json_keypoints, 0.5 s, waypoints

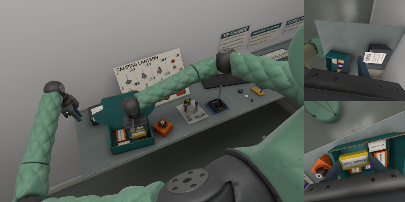R 635 233 981, 0 0 -100, 18 98 0, 77. L 801 494 1082, -3 -17 -98, 98 -18 0, 20. Base. Camera 22 327 1805, 68 -22 -70, -40 -91 -10
{"right": {"points": [634.9, 233.4, 1100.7, 626.0, 185.4, 980.8, 643.4, 280.8, 980.5]}, "left": {"points": [805.1, 514.2, 1199.7, 821.0, 490.1, 1081.5, 781.4, 497.5, 1081.5]}, "base": [0.0, 0.0, 0.000]}

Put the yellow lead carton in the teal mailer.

{"right": {"points": [635.2, 233.9, 1038.0, 626.5, 187.1, 918.2, 643.4, 279.9, 917.8]}, "left": {"points": [805.1, 514.3, 1199.7, 821.0, 490.3, 1081.4, 781.4, 497.7, 1081.5]}, "base": [0.0, -0.1, 0.000]}
